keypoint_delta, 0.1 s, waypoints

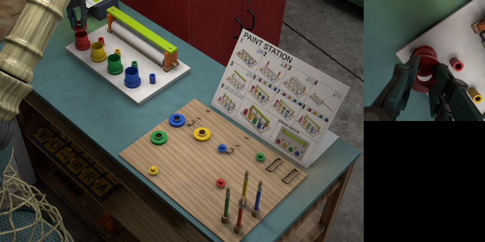R -394 1260 1686, 0 100 0, 99 0 -10, 26. Base. Camera 1407, 0 73 68, 100 0 0

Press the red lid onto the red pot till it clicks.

R500525500526500497475500502 B500500500
